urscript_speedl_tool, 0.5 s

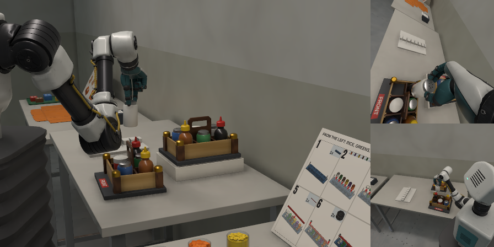R -190 301 1664, 0 100 0, 12 0 99, 33, tips 15 21 124, 23 69 125, 7 69 125, -10 41 61, -20 35 60. Base. Camera 1431, -1 23 97, 100 2 0

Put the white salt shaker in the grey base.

speedl(in_tool([0.096, -0.002, 0.133, 0.01, 0.02, -0.18]), a=5)
rq_move(207)
set_thumb([0.000, 0.000, 0.000])
set_index([0.000, 0.000, 0.000])
set_middle([0.000, 0.000, 0.000])
set_ring([0.000, 0.000, 0.000])
set_little([0.000, 0.000, 0.000])
set_base([0.000, 0.000, 0.000])
